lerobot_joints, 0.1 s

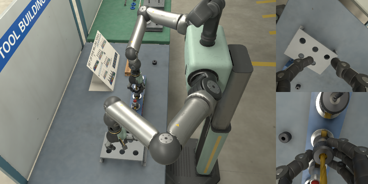R joints 89 37 -115 116 -66 -12 -27, 422 -161 147, 1 1 -100, -97 -24 -1, 32, tips 0 -24 145, 23 18 146, 0 26 147, -23 16 145. L joints 121 63 -122 118 -80 9 -7, 453 351 315, 1 0 -100, 85 52 0, 32, tips 0 26 145, 23 -103 129, 0 -24 146, -23 -102 129. Torso joints 895. Base. Camera 259 891 1346, 9 -65 -75, -99 -9 -5
{"right_j1.pos": 88.7, "right_j2.pos": 36.6, "right_j3.pos": -114.7, "right_j4.pos": 115.9, "right_j5.pos": -66.4, "right_j6.pos": -12.2, "right_j7.pos": -26.9, "right_grip.pos": 26, "right_thumb_x.pos": 0.0, "right_thumb_y.pos": -23.9, "right_thumb_z.pos": 144.7, "right_index_x.pos": 23.0, "right_index_y.pos": 17.8, "right_index_z.pos": 145.7, "right_middle_x.pos": 0.0, "right_middle_y.pos": 26.2, "right_middle_z.pos": 147.1, "right_ring_x.pos": -23.0, "right_ring_y.pos": 15.9, "right_ring_z.pos": 145.1, "left_j1.pos": 120.7, "left_j2.pos": 63.5, "left_j3.pos": -121.7, "left_j4.pos": 117.8, "left_j5.pos": -80.0, "left_j6.pos": 9.5, "left_j7.pos": -7.0, "left_grip.pos": 25, "left_thumb_x.pos": 0.0, "left_thumb_y.pos": 25.9, "left_thumb_z.pos": 145.0, "left_index_x.pos": 23.0, "left_index_y.pos": -102.9, "left_index_z.pos": 128.7, "left_middle_x.pos": 0.0, "left_middle_y.pos": -23.6, "left_middle_z.pos": 146.4, "left_ring_x.pos": -23.0, "left_ring_y.pos": -102.2, "left_ring_z.pos": 129.4, "t1.pos": 894.7, "forward.pos": 0.0, "left.pos": 0.0, "turn_left.pos": 0.0}

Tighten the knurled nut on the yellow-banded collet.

{"right_j1.pos": 87.2, "right_j2.pos": 36.8, "right_j3.pos": -112.7, "right_j4.pos": 115.6, "right_j5.pos": -68.3, "right_j6.pos": -12.5, "right_j7.pos": 0.4, "right_grip.pos": 14, "right_thumb_x.pos": 0.0, "right_thumb_y.pos": -12.2, "right_thumb_z.pos": 141.0, "right_index_x.pos": 23.0, "right_index_y.pos": 16.3, "right_index_z.pos": 144.8, "right_middle_x.pos": 0.0, "right_middle_y.pos": 14.4, "right_middle_z.pos": 143.9, "right_ring_x.pos": -23.0, "right_ring_y.pos": 15.8, "right_ring_z.pos": 145.1, "left_j1.pos": 120.8, "left_j2.pos": 63.5, "left_j3.pos": -121.7, "left_j4.pos": 117.9, "left_j5.pos": -80.0, "left_j6.pos": 9.5, "left_j7.pos": -7.0, "left_grip.pos": 26, "left_thumb_x.pos": 0.0, "left_thumb_y.pos": 25.8, "left_thumb_z.pos": 145.0, "left_index_x.pos": 23.0, "left_index_y.pos": -103.3, "left_index_z.pos": 128.2, "left_middle_x.pos": 0.0, "left_middle_y.pos": -23.7, "left_middle_z.pos": 146.4, "left_ring_x.pos": -23.0, "left_ring_y.pos": -102.2, "left_ring_z.pos": 129.4, "t1.pos": 894.5, "forward.pos": 0.0, "left.pos": 0.1, "turn_left.pos": 0.0}
